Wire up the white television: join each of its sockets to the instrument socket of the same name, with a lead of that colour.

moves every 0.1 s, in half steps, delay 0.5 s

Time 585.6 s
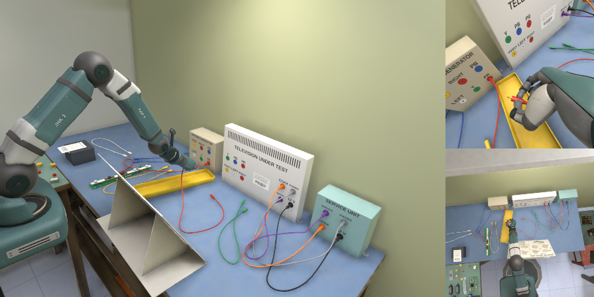C525 R466654530488559580586547478000t518535606i520555608m507544563e412541453

R503490551505524522500
R506492551504524521500
R512500550504522518500
R524512547503514512500
R531520542501508506500
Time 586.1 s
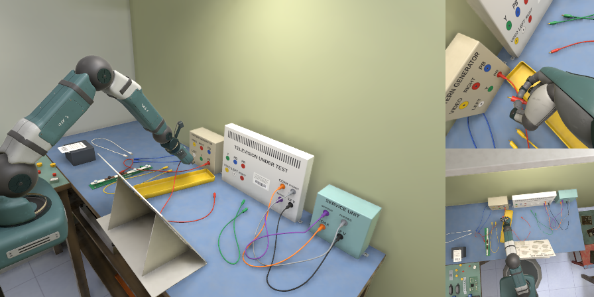C525 R466652545494550586565567465000t518535606i520555608m507544563e411546458

R531520535
R526514525502502501500
R514506511
hold
R501500498
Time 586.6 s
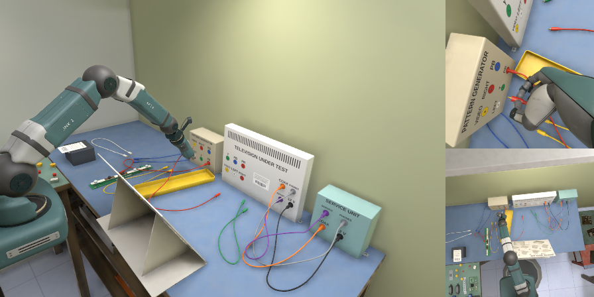C525 R470652559502548588546577457000t518535606i520555608m507544563e413556465

hold
R502500501500500500500
R504496501
R508494503
R510492503499502502500
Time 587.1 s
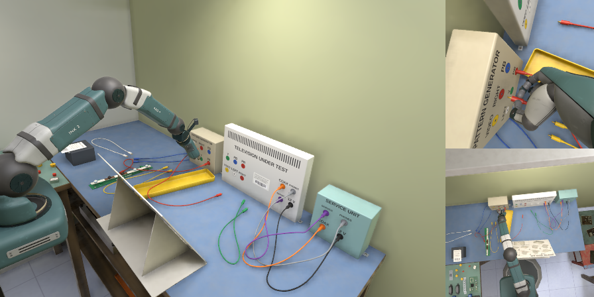C525 R474655563503547588545578457000t518535606i520555608m507544563e415561467

R510492503
R506498505
R504506508
R502510507
R502508504
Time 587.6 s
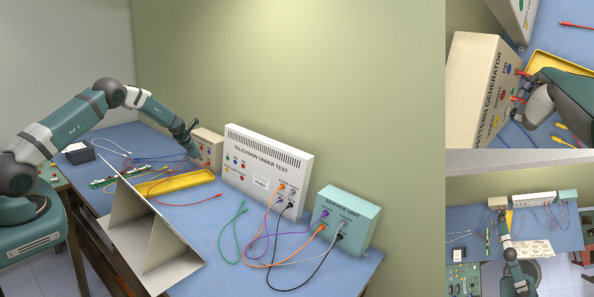C525 R476654564503548588545578456000t518535606i520555608m507544563e416561467

R502504504
R502506504
R500506503
R500506503499500502500
R503502502496498502500
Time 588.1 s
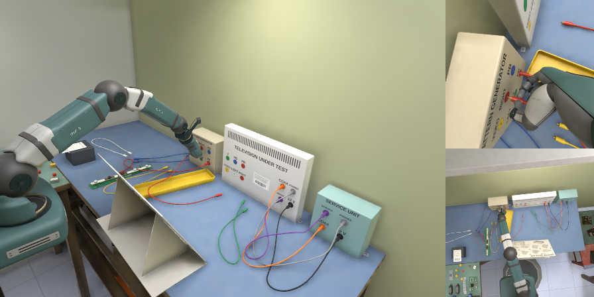C525 R477655565503548588544578456000t518535606i520555608m507544563e416564468

R504498501493498502500
R506492502489498504500
R506490502488496506500
R508490503488496506500
R507490501488496506500t504511495m500501499
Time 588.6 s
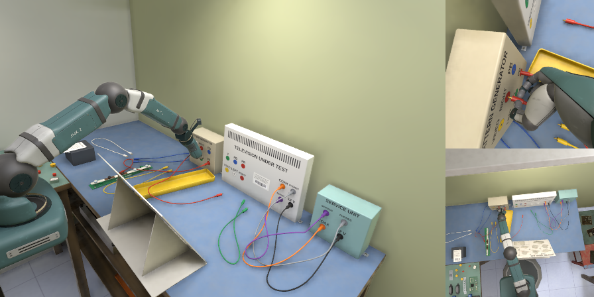C525 R477656566503549587544578455000t517535606i520555608m507544563e417566469

R506490502
hold
hold
hold
hold
